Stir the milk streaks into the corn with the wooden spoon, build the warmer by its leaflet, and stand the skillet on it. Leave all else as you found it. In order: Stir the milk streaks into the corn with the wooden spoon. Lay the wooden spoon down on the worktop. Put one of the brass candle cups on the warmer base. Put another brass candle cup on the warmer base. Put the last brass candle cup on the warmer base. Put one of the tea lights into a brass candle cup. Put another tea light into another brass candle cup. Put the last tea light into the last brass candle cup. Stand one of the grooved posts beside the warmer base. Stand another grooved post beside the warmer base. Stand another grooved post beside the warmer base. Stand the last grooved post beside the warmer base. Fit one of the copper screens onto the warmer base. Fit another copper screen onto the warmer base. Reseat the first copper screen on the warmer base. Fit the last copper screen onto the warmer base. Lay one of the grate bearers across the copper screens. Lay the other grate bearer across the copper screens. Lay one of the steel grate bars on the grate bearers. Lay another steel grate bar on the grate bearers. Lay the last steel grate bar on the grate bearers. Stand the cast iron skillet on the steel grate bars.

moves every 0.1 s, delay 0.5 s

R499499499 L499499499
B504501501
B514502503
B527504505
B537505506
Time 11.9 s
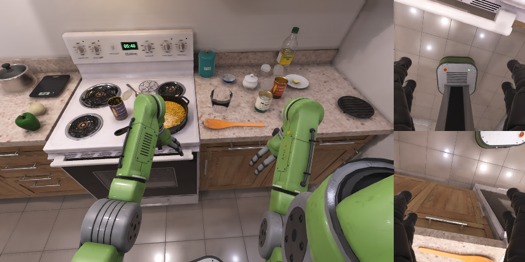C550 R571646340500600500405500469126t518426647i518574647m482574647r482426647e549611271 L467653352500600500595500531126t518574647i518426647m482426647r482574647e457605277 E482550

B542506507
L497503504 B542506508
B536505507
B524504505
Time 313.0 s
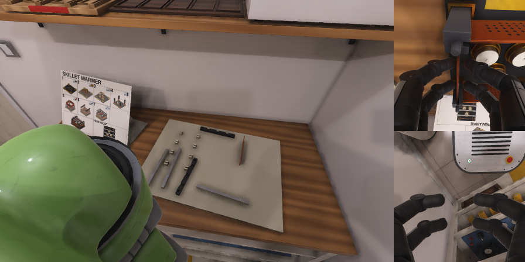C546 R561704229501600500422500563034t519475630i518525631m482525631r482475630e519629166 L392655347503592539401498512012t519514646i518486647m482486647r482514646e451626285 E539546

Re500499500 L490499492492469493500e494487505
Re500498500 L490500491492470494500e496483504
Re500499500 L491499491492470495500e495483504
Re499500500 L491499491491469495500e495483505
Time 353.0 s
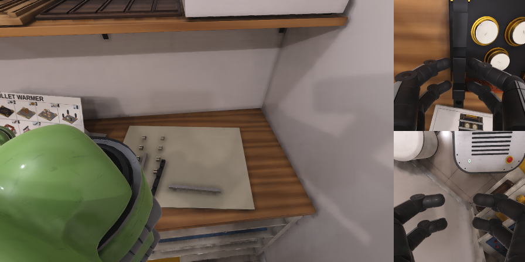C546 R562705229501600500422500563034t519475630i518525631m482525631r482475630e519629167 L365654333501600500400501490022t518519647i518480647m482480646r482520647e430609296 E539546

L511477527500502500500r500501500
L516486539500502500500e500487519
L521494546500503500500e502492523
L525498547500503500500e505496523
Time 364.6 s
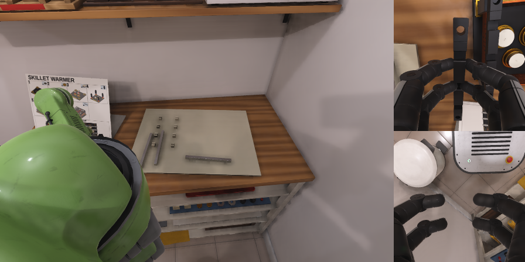C546 R562705229501600500422500563034t519475630i518525631m482525631r482475630e518629166 L389645364500600500400500499010t518512646i518487646m482490645r482509645e437599309 E539546

L450498488501497502500
L457500490501497502500
L467503492
L480507495
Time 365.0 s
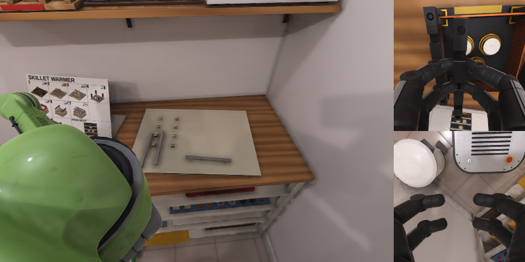C546 R562705229501600500422500563034t519475630i518525631m482525631r482475630e519629167 L366645359501600501400501495010t518512646i518487646m482490645r482509645e423594311 E539546

L492509498500499501500
L499506500
hold
hold
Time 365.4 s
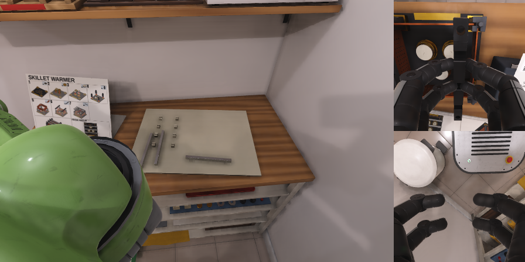C546 R562705229501600500422500563034t519475630i518525631m482525631r482475630e519629167 L346646354500600501400500491010t518512646i518487646m482490645r482509645e410587312 E539546

L502498500501500501500
hold
L501498500
hold
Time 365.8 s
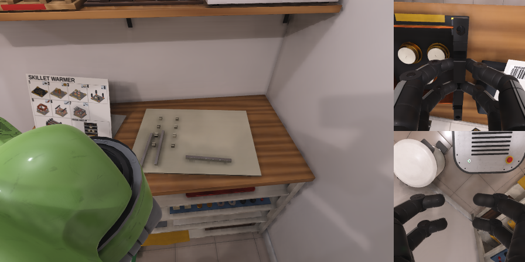C546 R562705229501600500422500563034t519475630i518525631m482525631r482475630e519629167 L341650353500600500401500490010t518512646i518487646m482490645r482509645e408587312 E539546

hold
hold
L502498499
L502498498501500500500
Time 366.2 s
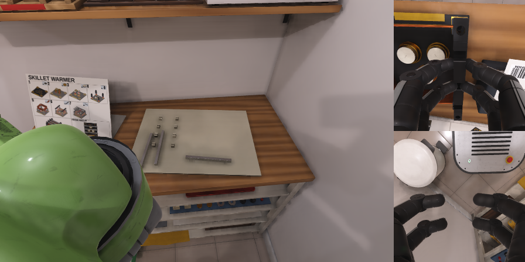C546 R562705229501600500422500563034t519475630i518525631m482525631r482475630e519629167 L342650353499600501401499490010t518512646i518487646m482490645r482509645e408588312 E539546

L503498497502500499500
L503499497502500499500
L502500498t500477487i500533480m500524487r500477487
L502503499
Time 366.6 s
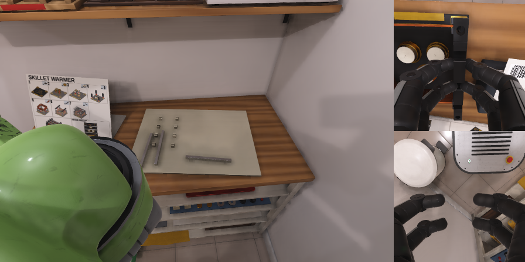C546 R562705229501600500422500563034t519475630i518525631m482525631r482475630e519629167 L341649353499600501401499490010t518512646i518487646m482490645r482509645e408588312 E539546

L502504499
L502504499
L501505499
L501504499
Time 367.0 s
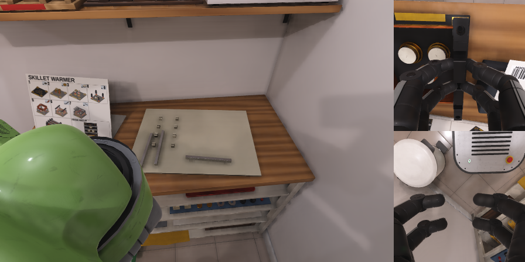C546 R562705229501600500422500563034t519475630i518525631m482525631r482475630e519629167 L342650353500600503401500490010t518512646i518487646m482490645r482509645e408589311 E539546

hold
hold
hold
L502501499t500488495i500518492m500513495r500488495
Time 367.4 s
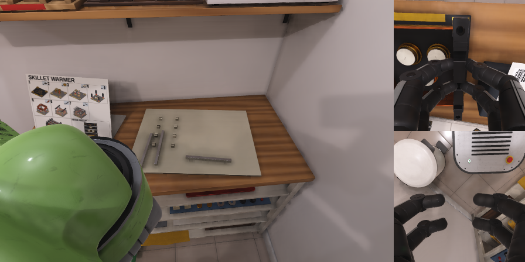C546 R562705229501600500422500563034t519475630i518525631m482525631r482475630e519629167 L342652353500600503401500490009t518512646i518487646m482490645r482509645e408590311 E539546

Lt500499500i500501500m500501500r500499500
Lt500501500i500499500m500499500r500501500
Lt500501499i500499499m500498500r500502500
Lt500502499i500499499m500497500r500503500
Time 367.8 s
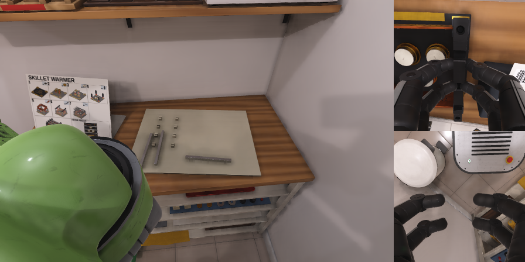C546 R562705229501600500422500563034t519475630i518525631m482525631r482475630e519629167 L342653353500600505401500490010t518512646i518487646m482490645r482509645e408591310 E539546

Lt500502499i500498499m500496500r500504500
Lt500504500i500496500m500494501r500507501
Lm500494501r500507501
Li500498500
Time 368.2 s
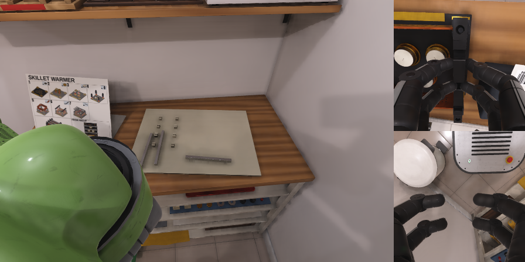C546 R562705229501600500422500563034t519475630i518525631m482525631r482475630e519629167 L342653353500600504401500490014t518514647i518484647m482489645r482510645e408591310 E539546

hold
hold
Lt500501500
hold
